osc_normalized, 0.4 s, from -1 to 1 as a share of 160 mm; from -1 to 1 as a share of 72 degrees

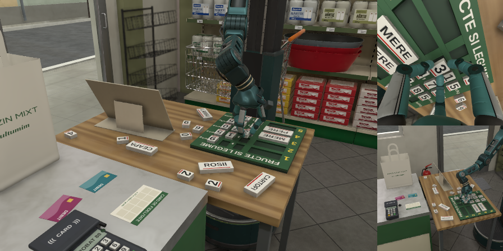R 469 292 52, 1 0 -100, 68 -74 0, 32, tips 0 -24 152, 23 13 153, -20 12 153. Base. Camera 1302 751 500, -69 -59 -42, -65 76 0

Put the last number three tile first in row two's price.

[0.001, 0.003, -0.041, -0.004, 0.006, -0.011, 0.76, 0.000, 0.000, 0.000, 0.000, 0.000, 0.000, 0.000, 0.000, 0.000, 0.000, 0.000, 0.000]
